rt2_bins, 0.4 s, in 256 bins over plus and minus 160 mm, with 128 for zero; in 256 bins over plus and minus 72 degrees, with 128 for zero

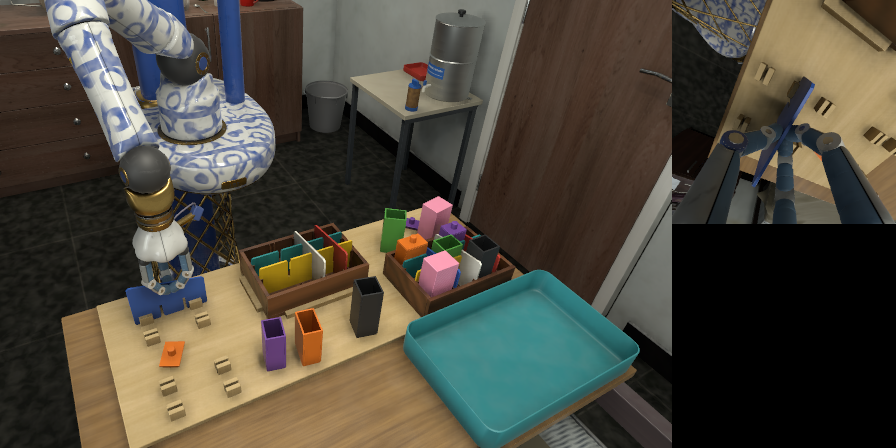R 440 -171 88, 0 0 -100, 100 -2 0, 0, tips 0 -10 146, 6 4 145, -5 5 146. Base. Camera 1154 -259 758, -67 42 -61, 49 87 6

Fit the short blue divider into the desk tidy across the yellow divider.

0 129 137 176 129 127 137 207 128 128 128 128 128 128 128 128 128 128 128 128
